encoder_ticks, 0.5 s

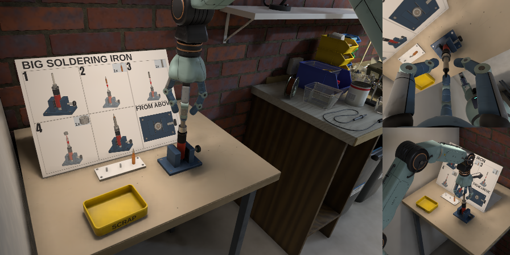R joints -6 32 83 -1 57 153, 551 60 172, 0 0 -100, -83 -56 0, 35, tips 0 -25 146, 22 13 147, -22 13 147. Torso joints 271. Base. Camera -31 351 491, 76 -42 -49, -43 -90 9
1978,2412,2988,2037,2701,3787,35,0,-25,146,22,13,147,-22,13,147,271,0,0,2048

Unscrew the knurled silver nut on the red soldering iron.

1978,2419,2993,2037,2690,3838,35,0,-25,146,22,13,147,-23,13,147,271,0,0,2048
